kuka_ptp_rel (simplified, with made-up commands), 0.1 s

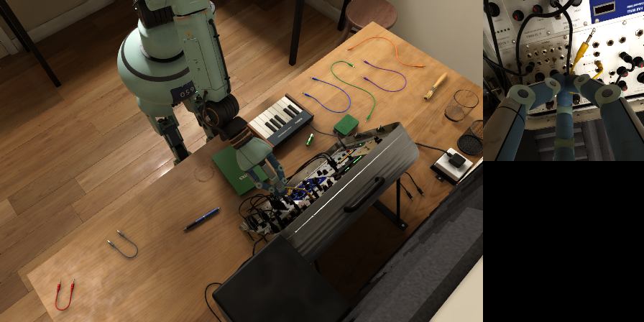R joints 15 29 114 -32 -30 -25, 635 -103 249, 85 4 -53, 33 74 59, 0, tips 0 -5 148, 5 5 147, -7 6 149. Torso joints 292. Base. Camera 891 -425 1099, -39 31 -87, 66 75 -3

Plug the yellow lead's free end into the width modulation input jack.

PTP_REL {A1 -0.12, A2 -0.06, A3 0.39, A4 1.15, A5 -0.58, A6 -0.97}
GRIP(9.5)
